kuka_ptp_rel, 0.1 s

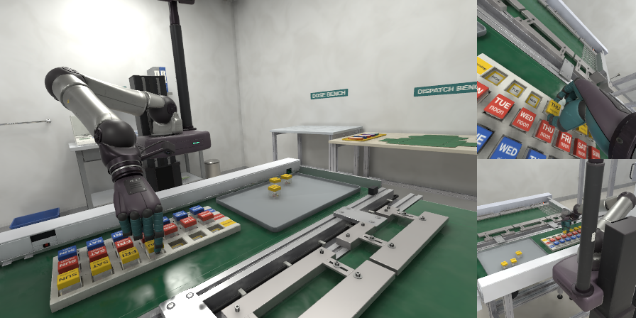R joints 69 76 64 87 -85 30 20, 608 -243 39, 0 0 -100, 100 0 0, 16, tips 15 25 124, 15 67 125, 7 45 63, -10 42 56, -22 41 51. Torso joints 751. Base. Camera 1067 -345 286, -80 56 -21, 59 81 -8

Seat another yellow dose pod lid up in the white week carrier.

GRIP(20.9)
SET_thumb({thumb_x 0.1, thumb_y -1.4, thumb_z 0.0})
SET_index({index_x -0.1, index_y 1.6, index_z 0.1})
